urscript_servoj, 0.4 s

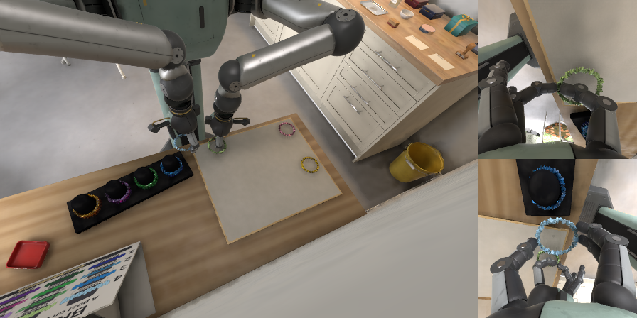R joints 118 22 -113 133 -65 12 4, 358 -84 112, -1 -3 -100, -97 -25 1, 65, tips 0 -42 145, 23 37 147, 0 41 146, -23 86 142. L joints 98 20 -109 125 -66 5 -7, 335 34 37, -15 -8 -99, 93 -35 -12, 2, tips 0 12 128, 23 -81 144, 0 -7 130, -23 -78 145. Torso joints 738. Base. Camera 780 -141 713, -42 28 -86, 40 91 9
servoj([2.0587, 0.3789, -1.9725, 2.3217, -1.1372, 0.2064, 0.0667]) # right
rq_move(123) # right
set_thumb([0.000, -0.042, 0.145]) # right
set_index([0.023, 0.037, 0.147]) # right
set_middle([0.000, 0.041, 0.146]) # right
set_ring([-0.023, 0.086, 0.142]) # right
servoj([1.7190, 0.3472, -1.9009, 2.1733, -1.1535, 0.0869, -0.1206]) # left
rq_move(251) # left
set_thumb([0.000, 0.012, 0.128]) # left
set_index([0.023, -0.081, 0.144]) # left
set_middle([0.000, -0.007, 0.130]) # left
set_ring([-0.023, -0.078, 0.145]) # left
set_torso([0.738])
set_base([0.000, 0.000, 0.0000])

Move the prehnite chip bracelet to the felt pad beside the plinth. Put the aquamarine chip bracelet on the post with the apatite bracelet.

servoj([2.0765, 0.6164, -2.0571, 2.3165, -1.0824, 0.2203, -0.2440]) # right
rq_move(153) # right
set_thumb([0.000, -0.028, 0.143]) # right
set_index([0.023, 0.028, 0.146]) # right
set_middle([0.000, 0.029, 0.145]) # right
set_ring([-0.023, 0.079, 0.144]) # right
servoj([1.6463, 0.2258, -1.8209, 2.1193, -1.1145, -0.0033, 0.2195]) # left
rq_move(255) # left
set_thumb([0.000, 0.001, 0.121]) # left
set_index([0.023, -0.080, 0.145]) # left
set_middle([0.000, 0.009, 0.119]) # left
set_base([0.000, 0.000, -0.0003])
